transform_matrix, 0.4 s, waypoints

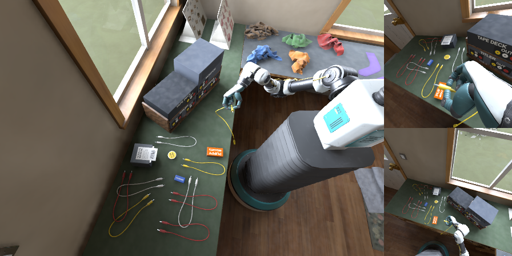R 449 -163 280, -8 76 -64, 98 -7 -20, 1, tips 18 35 106, 19 56 108, 7 45 63, -10 43 56, -22 41 51. Base. Camera 704 363 1054, -4 -48 -88, -100 3 3
matrix: 0.193 0.978 -0.078 0.449 0.644 -0.066 0.762 -0.163 0.740 -0.197 -0.643 0.280; gripper: 0.001; thumb: 0.018 0.035 0.106; index: 0.019 0.056 0.108; middle: 0.007 0.045 0.063; ring: -0.010 0.043 0.056; little: -0.022 0.041 0.051
base: 0.000 0.000 0.000

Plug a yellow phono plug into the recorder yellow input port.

matrix: 0.265 0.959 -0.099 0.440 0.553 -0.067 0.831 -0.146 0.790 -0.275 -0.548 0.386; gripper: 0.000; thumb: 0.020 0.045 0.102; index: 0.021 0.047 0.103; ring: -0.011 0.043 0.056; little: -0.021 0.041 0.051
